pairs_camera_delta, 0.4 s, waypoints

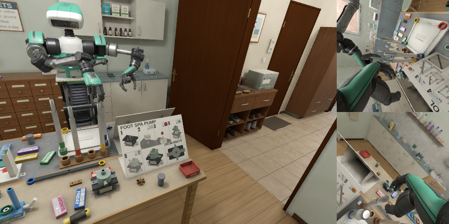R -383 -80 928, -8 89 44, 69 37 -63, 46, tips 14 17 125, 24 78 126, 6 77 125, -10 40 66, -22 39 59. L -242 -149 1073, 26 96 -5, 90 -23 37, 42, tips 15 -18 124, 24 -75 125, 6 -76 125, -10 -40 66, -21 -39 60. Base. Camera 772, 8 -89 -44

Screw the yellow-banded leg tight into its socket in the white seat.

R: position x=-11 y=+95 z=+44 rotation rx=+0.0 ry=+0.1 rz=+0.0 grip=+1 thumb thumb_x=+0 thumb_y=+0 thumb_z=+0 index index_x=+0 index_y=+0 index_z=+0 middle middle_x=+0 middle_y=+0 middle_z=+0 ring ring_x=+0 ring_y=+0 ring_z=+0 little little_x=+0 little_y=+0 little_z=+0 | L: position x=+0 y=+0 z=+0 grip=+1 thumb thumb_x=+0 thumb_y=-1 thumb_z=+0 index index_x=+0 index_y=+0 index_z=+0 ring ring_x=+0 ring_y=+0 ring_z=+0 little little_x=+0 little_y=+0 little_z=+0 | base forward=+0 left=+0 turn_left=+0.0
